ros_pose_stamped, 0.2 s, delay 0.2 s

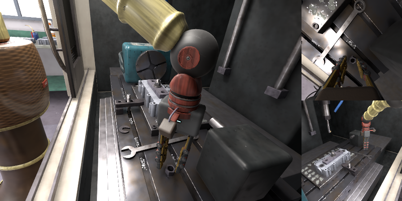R 644 -554 41, 0 0 -100, 74 -67 0, 35. Camera 494 -785 359, 29 84 -47, 96 -28 8
pose: {position: {x: 0.6438, y: -0.5541, z: 0.0408}, orientation: {x: 0.914, y: 0.405, z: 0.000, w: 0.000}}
gripper: {position: 0.0350}

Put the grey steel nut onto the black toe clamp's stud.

pose: {position: {x: 0.6450, y: -0.5551, z: 0.0309}, orientation: {x: 0.914, y: 0.405, z: 0.000, w: 0.000}}
